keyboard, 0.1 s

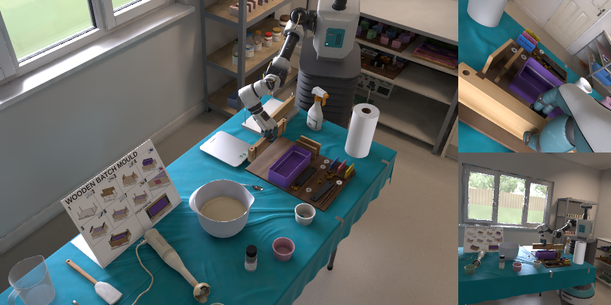R 175 1327 1572, 0 100 -1, 79 -1 -62, 14, tips 15 33 124, 24 62 125, 6 62 125, -10 42 56, -22 42 51. Base. Camera 1434, 0 67 74, 100 0 0

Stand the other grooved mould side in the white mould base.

> r9 x14
